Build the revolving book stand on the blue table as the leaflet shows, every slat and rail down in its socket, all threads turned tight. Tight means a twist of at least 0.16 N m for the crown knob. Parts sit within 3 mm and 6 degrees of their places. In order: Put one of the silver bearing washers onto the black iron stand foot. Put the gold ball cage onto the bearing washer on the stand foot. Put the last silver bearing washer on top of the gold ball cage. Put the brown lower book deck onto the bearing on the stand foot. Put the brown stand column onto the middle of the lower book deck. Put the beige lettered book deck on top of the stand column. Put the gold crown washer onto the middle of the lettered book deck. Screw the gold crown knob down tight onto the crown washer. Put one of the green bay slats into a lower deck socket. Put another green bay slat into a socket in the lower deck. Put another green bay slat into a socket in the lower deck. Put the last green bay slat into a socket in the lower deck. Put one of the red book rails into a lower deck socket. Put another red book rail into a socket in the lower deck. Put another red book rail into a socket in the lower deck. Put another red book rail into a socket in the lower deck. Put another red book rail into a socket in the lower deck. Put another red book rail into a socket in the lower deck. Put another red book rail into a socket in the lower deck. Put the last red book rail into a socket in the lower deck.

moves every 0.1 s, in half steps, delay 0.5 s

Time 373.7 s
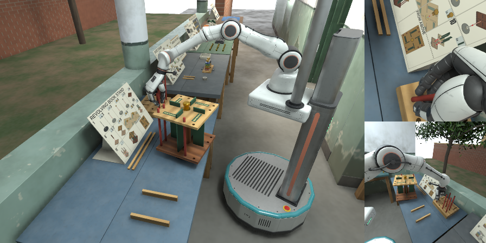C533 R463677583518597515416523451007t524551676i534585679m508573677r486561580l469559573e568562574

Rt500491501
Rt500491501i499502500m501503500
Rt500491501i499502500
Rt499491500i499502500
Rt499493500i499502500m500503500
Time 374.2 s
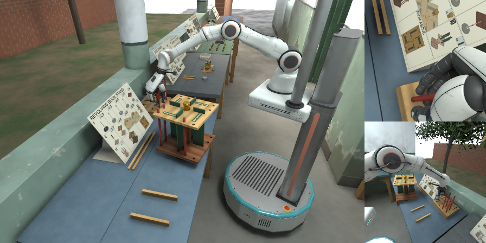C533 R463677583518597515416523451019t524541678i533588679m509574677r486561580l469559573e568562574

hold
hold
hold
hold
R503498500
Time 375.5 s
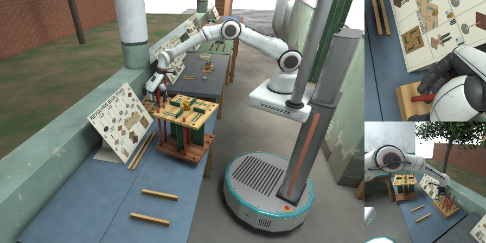C533 R463676583518597515416523451041t523524679i531593679m509580677r486561580l469559573e568562574

Rt498494499i499502500
R503494500t499509499i504498499m499511501r500496514l501496512
R502486499t500517500
R500476500t501508500i503497499m499507501
R500462500t501504499i500496499m500499499r500500501l501500500
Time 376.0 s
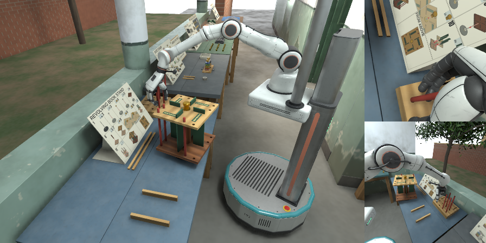C533 R463675583518597515416523451047t522522677i530597679m510584676r486561580l469559573e568561574

R500450500t500503500i500499500m500501500r500500501l501500501
R502436499t500504500m500501500
R502426499t500507500i500499500m500499500r500500499l500500499
R502422499t500501500i500501500m500500501r499500500l500501500
R503422500t500501500i500501500l500501500
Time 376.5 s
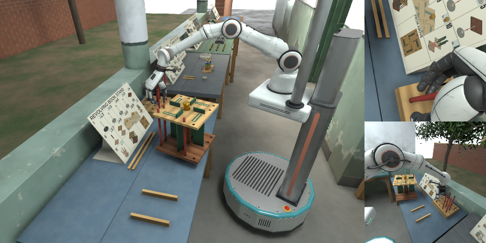C533 R463672583518597515416523451042t521532677i534595678m509595678r486557593l469555584e569560574

R504422502497498500500t500501500r500500501l500500501
R504426502496498501500
R505442503492496509500
R507462502488494513500
R510474505484492516500
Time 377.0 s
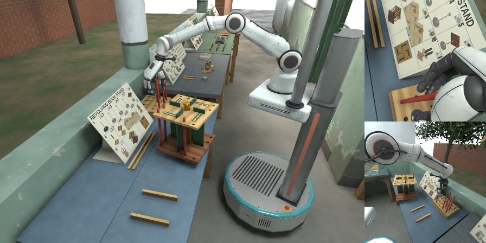C533 R462653582518597515416523451036t522537676i533594678m509594678r486557593l470556584e572553573

R508478504484492516500
R508482504486494514500
R507486502491496511500
R504492502495498504500
hold
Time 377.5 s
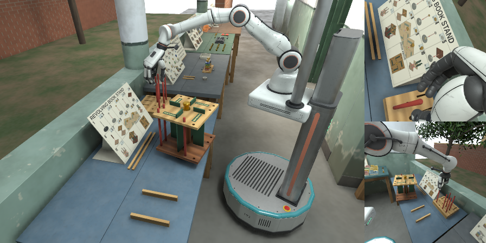C533 R462638582510599509417513446036t522538676i534595678m509595678r486557594l469556584e578546574

hold
hold
R504498499498500501500t499500500m500499499
R508506501t499504500i500496500m500494499
R510514502m500495500
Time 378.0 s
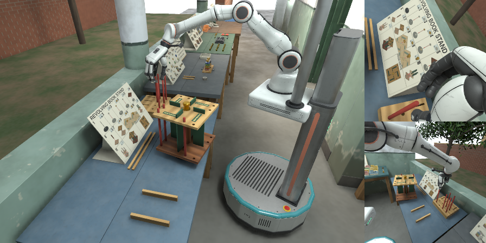C533 R463635582500600501419500442036t522538676i534595678m509595678r486557594l469556584e582541577

R507520502t500504500i500496500m500496500
R506522500t500504500i500496500m500498500
R503518500t501500500i500499500m500499500
R503512500t500504499i500498499m500497499r500500498l501500498
Rt500499500i500501500m500501500r500500501l501500500
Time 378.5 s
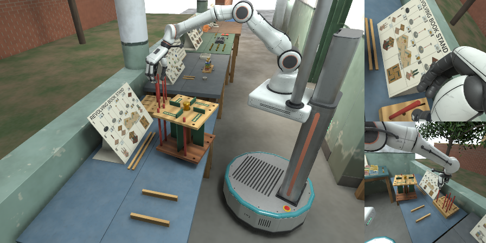C533 R464637582500600500419500442031t521540676i534593678m509591677r486557594l469556584e582541577

Rt500503500i500499500m500499500r500500499
Rt500505499i500497500m500498500r500501497l500501498
Rt501508498i499495499m500496499r500500496l501500496
Rt500499500i500501500m500501500r500500501l500500501
Rt500496502i500502501
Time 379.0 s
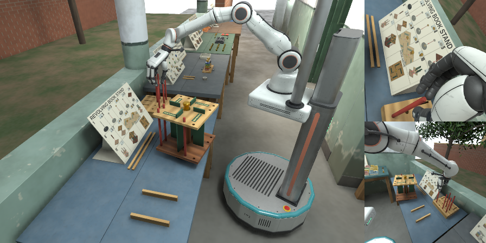C533 R464642583500600500419500442023t522544676i533589677m509588677r486557593l470556584e581543578

Rm500501501
R500498500t500502501i500497501m500496501r500500501
R496496501t500506500i500495500
R496496501t500506500i500494500m500495500
Rt500505500i500494500m500494500
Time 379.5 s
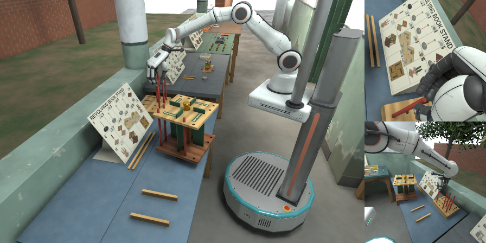C533 R464642582500600500419500442017t522548675i533587677m509587677r486557592l470556583e581543578

Rt500505500i500494500m500494500
Rt500505500i500494500m500494500
Rt499505500i500493500m500494500
Rt500503499i500498499m500499499
Rt500507497i499497498m500498498r500500498l500500498
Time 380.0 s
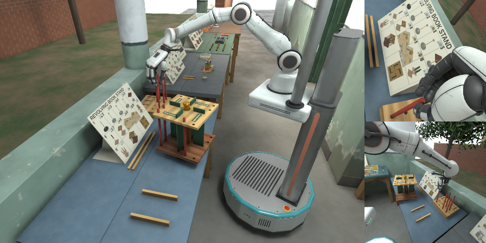C533 R463642583500600500419500442011t522551677i533583678m509583678r486557593l470556585e580544578

Rt501509496m500497497r500500496l501500496
Ri499497498r500500496l501501496
Rt501509497i499495498m499495498r500500496l501501496
Rt500508498r500500496l501501496
Rr500501496
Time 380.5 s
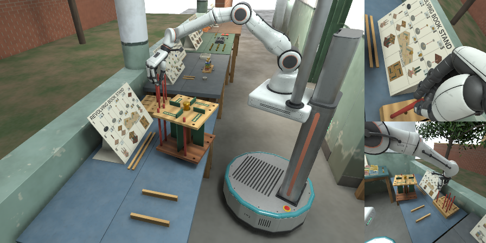C533 R463641583500600500419500442002t522554677i534577679m509577679r486557593l470556584e580544578

Rt500508498i499494499m500497499r500501496l500501497
R503484500r499501496l500501497
R503466500i498494498r499501496l500501497
R503448500t501509497i498495498m500496498r499501496l500501497
R503440500
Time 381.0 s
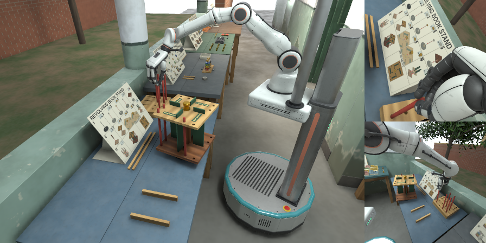C533 R463642583500600500419500442000t522556676i534577678m508575677r486557587l470557578e580544578

R507424489500498500500r500502498l500501498
R514410473
R523400449500498500500
R533400428500496500500
R537406414501496502500
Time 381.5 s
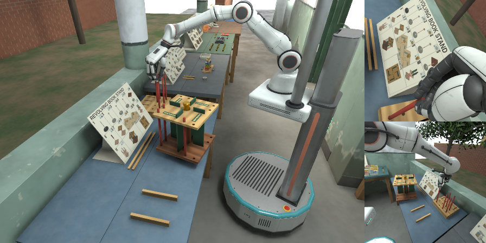C533 R463634583500600500419500442000t522556676i534577678m509576677r486558581l469559574e582542577

R539410410500496500500
R540416408500496500500
R541418405500494500500
R545420402500494500500
R547426400500494500500
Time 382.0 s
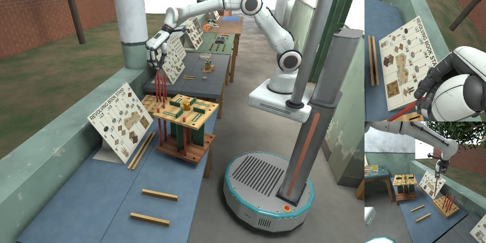C533 R468609570499600500420499440000t522556676i534577678m509575677r486560580l469560572e590532571

R547430397498494501500
R548436396498494501500
R549442393499492498500
R552446391499492498500
R552452391498492501500
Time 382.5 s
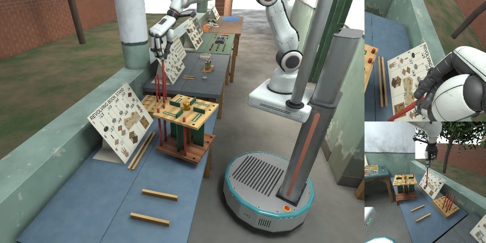C533 R478587544497600501422498437000t522556676i534577678m509575677r486560580l469560572e604520561

R556456390498492501500
R556466390498492501500
R556472387498490501500
R558482386497488500500
R556494387496486498500
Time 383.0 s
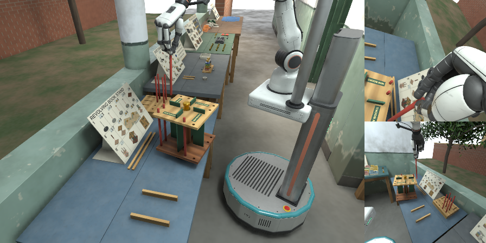C533 R491572514496600501427498432000t522556676i534577678m509575677r486560580l469560572e616515554

R556514395496484498500
R549532406495484497500
R542538423495486497500
R532538442495490497500
R520534465495492497500
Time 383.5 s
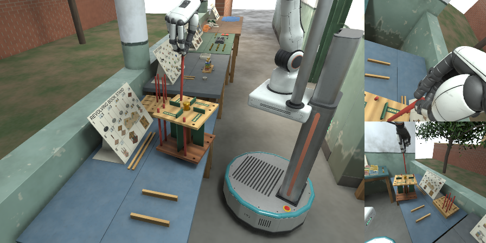C533 R506565483495600500433497426000t522556676i534577678m509575677r486560580l469560572e623513548

R510526487
R504516499
hold
hold
hold
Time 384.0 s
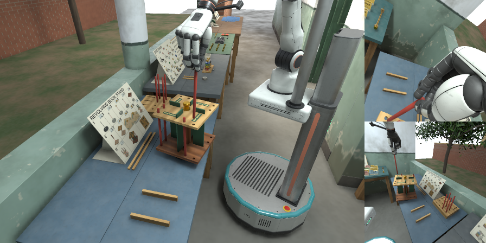C533 R517573460498600497443497418000t522556676i534577678m509575677r486560580l469560572e623513543

hold
hold
R500500503
hold
hold
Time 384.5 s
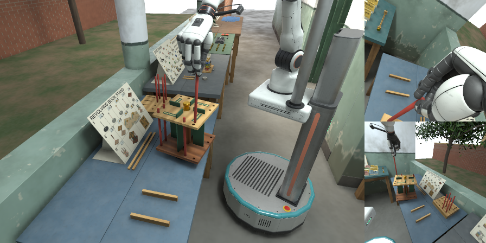C533 R518576459498600496444496417000t522556676i534577678m509575677r486560580l469560572e623513543

hold
R500500503499500498500
R497504503
R497504503500500497500
R500500503
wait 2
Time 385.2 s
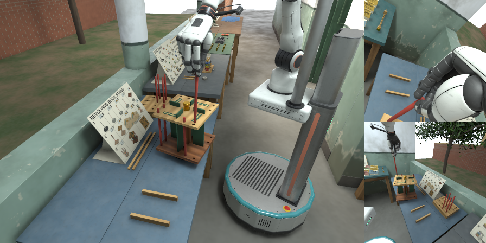C533 R517576459499600496444496417000t522556676i534577678m509575677r486560580l469560572e623513543

hold
R497498500
R494498500
R494500500
R498502501
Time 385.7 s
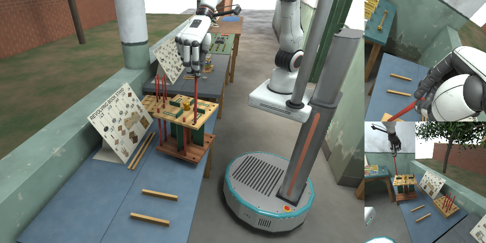C533 R517577459500600496444497417000t522556676i534577678m509575677r486560580l469560572e622514542

R501504502
R501504502
R500506500
R501508502
R501510502
R501508502
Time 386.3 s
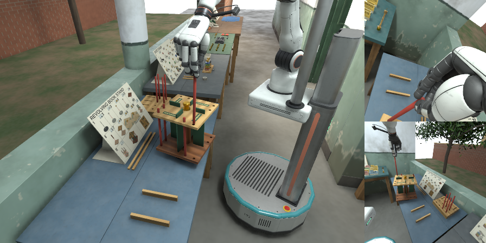C533 R515578459500600496444497417000t522556676i534577678m509575677r486560580l469560572e620514542

R501510502
R503510503
R503506503
hold
hold
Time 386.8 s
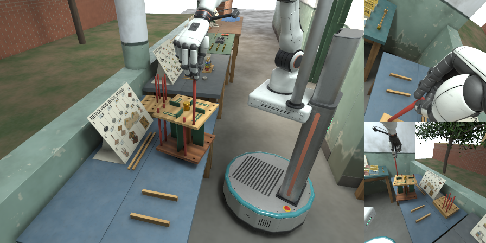C533 R515580459500600496444497417000t522556676i534577678m509575677r486560580l469560572e620515542

hold
R503522500
R504548502500498500500
R504574502
R503586503500498500500
R503594503499498498500
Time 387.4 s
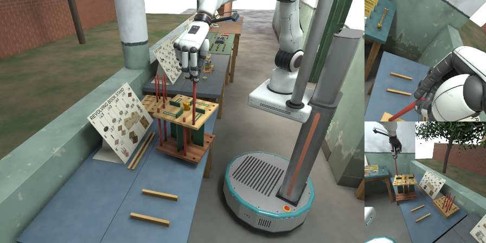C533 R515582459500600496444497417000t522556676i534577678m509575677r486560580l469560572e620515542

R503592503499498498500
R504590502500498500500
R504586502
R504568502498498501500
R504544502
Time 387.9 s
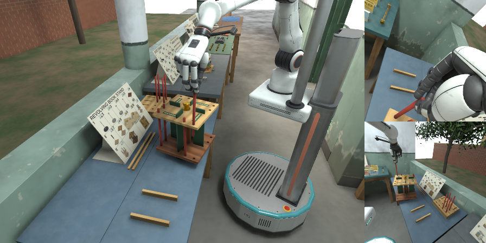C533 R516597459501600496445497417000t522556676i534577678m509575677r486560580l469560572e618515541

R503518503
R501504502500500500500
hold
hold
R501506502
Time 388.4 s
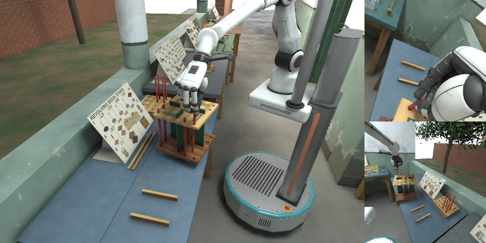C533 R516621459502600496446498416000t522556676i534577678m509575677r486560580l469560572e613518538

R500514503499500498500
R500516503
R500512503499500498500
R500506503
hold
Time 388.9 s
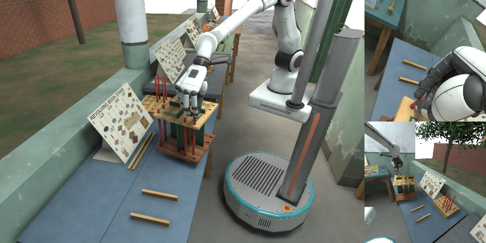C533 R516623459502600496447498416000t522556676i534577678m509575677r486560580l469560572e612519538

hold
hold
hold
hold
R503498500
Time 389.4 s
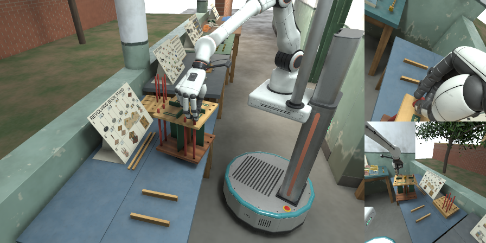C533 R516627459503600496447498415000t522556676i534577678m509575677r486560580l469560572e610520537

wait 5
R503502500
R504508502
R503510503
R501510502
R501510502
R501510502
R501508502
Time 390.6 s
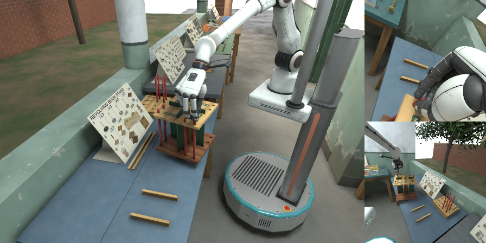C533 R516627459503600495447498415000t522556676i534577678m509575677r486560580l469560572e610520537

R503508500
R503506500
hold
R501498502
hold
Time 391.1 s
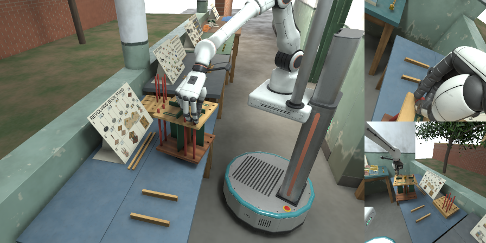C533 R516631459503600496447498415000t522556676i534577678m509575677r486560580l469560572e609520536

hold
hold
hold
hold
R504498505
R507498505
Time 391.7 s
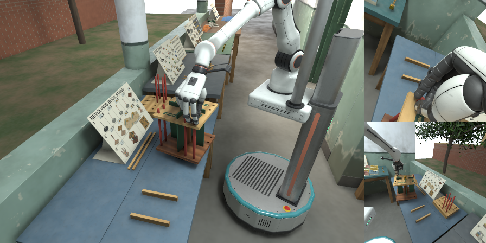C533 R516632459503600495447498415000t522556676i534577678m509575677r486560580l469560572e608521536

R510498505
R513500502
R515500506
R518498506
R521498509
R521500509
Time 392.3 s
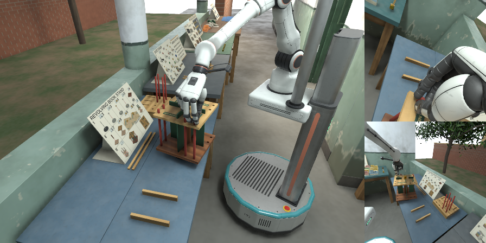C533 R516632459503600495447498416000t522556676i534577678m509575677r486560580l469560572e609520536

R521500509499500498500
R518498509
R515498508
R512498508
R510500505
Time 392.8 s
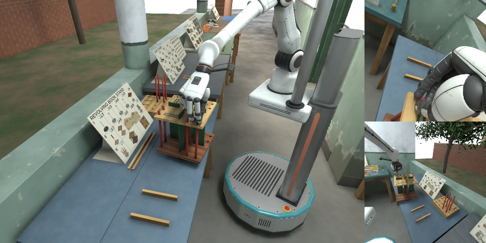C533 R520632461502600495446497416000t522556676i534577678m509575677r486560580l469560572e612519538

R505500503
R501498502
R497498500
R495498497
R495500497
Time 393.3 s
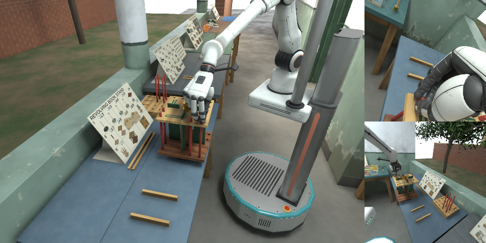C533 R524632462503600495446497416000t522556676i534577678m509575677r486560580l469560572e615517539

hold
hold
hold
hold
hold
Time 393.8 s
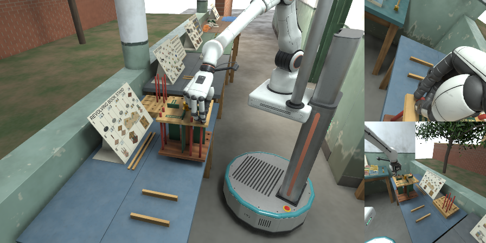C533 R524632462503600495446497416000t522556676i534577678m509575677r486560580l469560572e614517539

R500500503
hold
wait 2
Rr499501500
Rt500503499i499499499m500501500r500499502l501499502
Rt499494500i500508500m500508500r500498505l501497507
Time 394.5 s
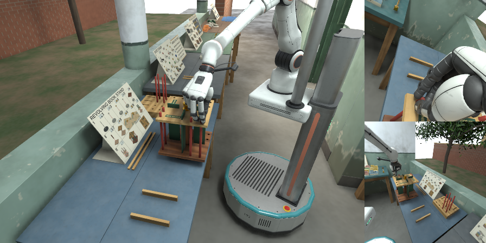C533 R523632462503600495446497416000t522556676i534577678m509575677r486560580l469560572e614517539

Rt499489501i501511501m500512501r500497511l502495508
Rt499488501i500510500m501512501r500498510l501498509
Ri500505500l500499506
Rt500498500i499501499m500502500r500500503
Rr500500502l500500502
R501496502
hold
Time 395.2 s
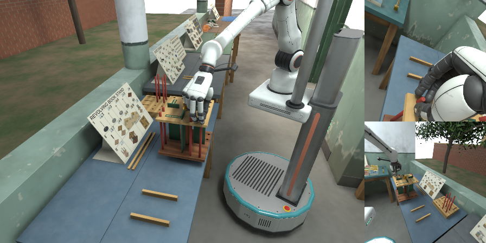C533 R523632462503600495446497416015t521549677i534586679m509584678r486557588l470555580e614518539

R501494502
R503482503
R501466504
R496450511500504500500
R489444527500508500500
R475454560498514501500
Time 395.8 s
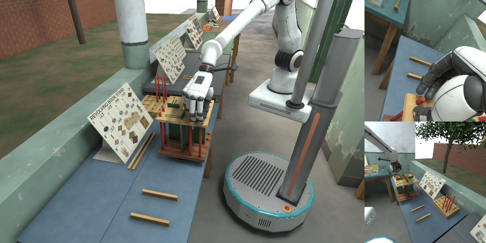C533 R523632462503600495446497416022t521545677i533588678m509588678r486557593l469555585e614517539

R460472592498518501500
R451488612500518500500
R447498620502514499500
R447504623503512500500
R446506622503510500500
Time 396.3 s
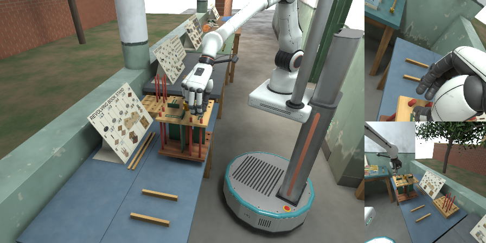C533 R522622465503600494444497417022t521545677i533588678m509588678r486557593l469555585e618515542

R446508622503510500500
R446508622503510500500
R447508623503510500500
R447508623503510500500
R447510623503510500500
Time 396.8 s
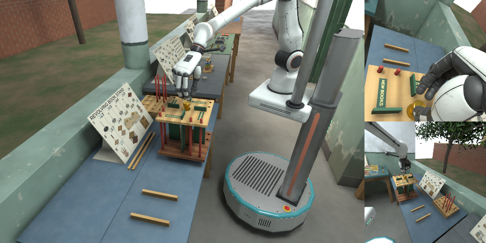C533 R509619494501600493432496427022t521545677i533588678m509588678r486557593l469555585e618514549

R447510620504508502500
R449510619504508502500
R449510619503510500500
R447510620503512500500
R448510618504510502500
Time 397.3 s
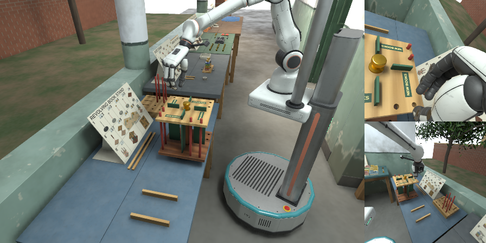C533 R494621528501600494426496433022t521545677i533588678m509588678r486557593l469555585e609518557

R449510619503510503500
R447512620504512502500
R449514619504512502500
R451518615504514502500
R454526610504516502500
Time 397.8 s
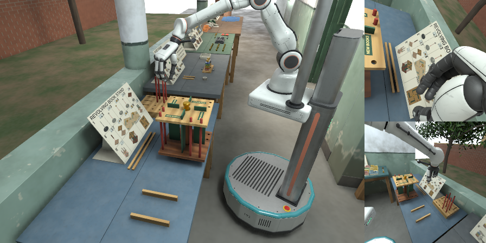C533 R479624561501600495420498440022t521545677i533588678m509588678r486557593l469555585e597526568

R461534596505516503500
R473546564505512503500
R487550534504508502500
R495540512
R498524501
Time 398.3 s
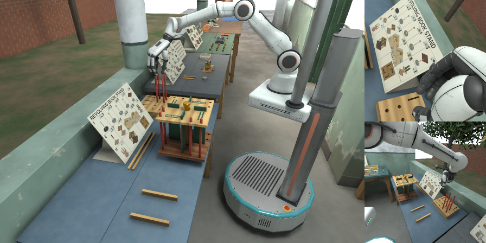C533 R464628594501600497414499449022t521545677i533588678m509588678r486557593l469555585e584541582

R503510497
hold
hold
hold
hold
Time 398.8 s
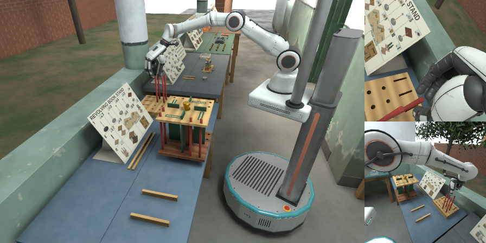C533 R457640610501600499410501457022t521545677i533588678m509588678r486557593l469555585e577554589

hold
R502496499
R503494497
hold
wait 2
R500500503t500504500i500497500m500497500
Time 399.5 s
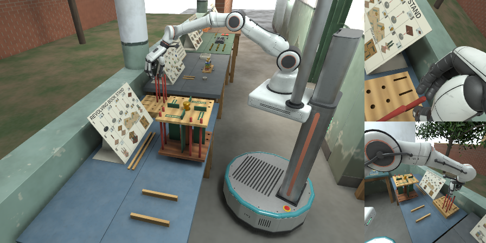C533 R457642610500600500410500457022t521545677i533588678m509588678r486557593l469555585e577554588

R497500503t500506500i500496500m500495500
R498500501i500495500
Rt500505500i500495500m500495500
R503498500t500505500i500495500m500495500
Rt500505500i500495500m500495500
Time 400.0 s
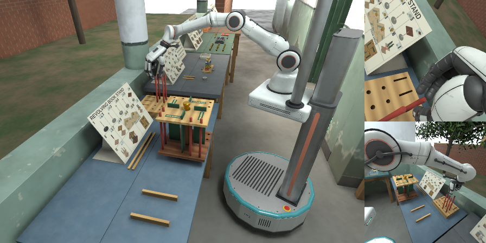C533 R457641610500600500410500457022t521545677i533588678m509588678r486557593l469555585e577554588

Rt500505500i500495500m500495500
Rt500501500i500495500m500495500
Rt500503498i500499499m500499499
Rt501507497i499498498m500499498r500501498l501500498
Rt501512496i499498498m500498498r500500496l501501496
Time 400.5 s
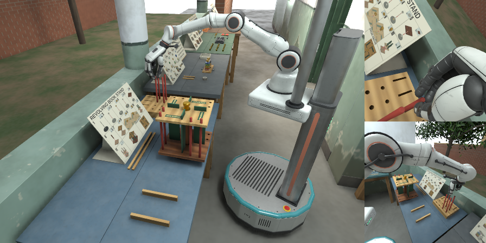C533 R456642610500600500410500457006t521553677i533581678m509580678r486557593l469555585e576555588

Rt501510497i499496499m500496498r500500496
R503496500r500500496l501501496
Rr500500496l501501496
R503494500i499495498r500501496
R503480500r500501496l500501497
